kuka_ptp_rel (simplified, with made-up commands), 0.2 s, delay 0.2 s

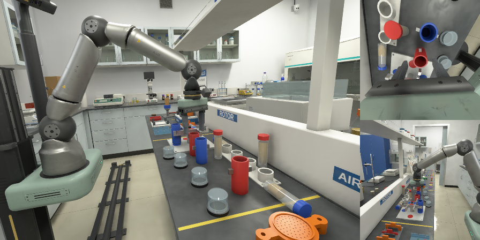R joints 0 23 -13 98 6 59 55, 542 -90 106, 0 0 -100, -94 -34 0, 66. Torso joints 446. Camera 342 -735 283, 22 96 -20, 97 -23 -5

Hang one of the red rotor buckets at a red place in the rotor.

PTP_REL {A1 -0.03, A2 0.25, A3 0.04, A4 0.18, A5 0.08, A6 -0.43, A7 0.01}
